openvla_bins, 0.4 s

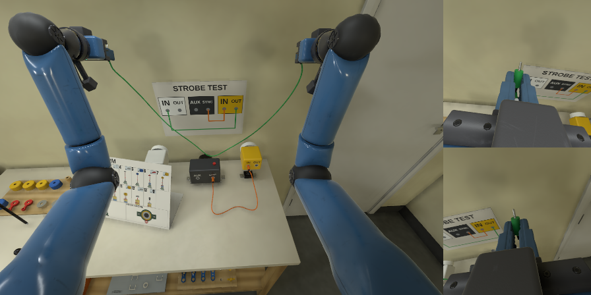R 237 -265 552, 0 -31 95, 100 -1 0, 12. L -346 -279 566, 0 -31 95, 100 0 0, 12. Base. Camera 841, 0 -74 -67

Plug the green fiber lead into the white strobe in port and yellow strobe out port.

147 116 128 135 122 122 1 134 115 129 135 122 122 0 128 128 128
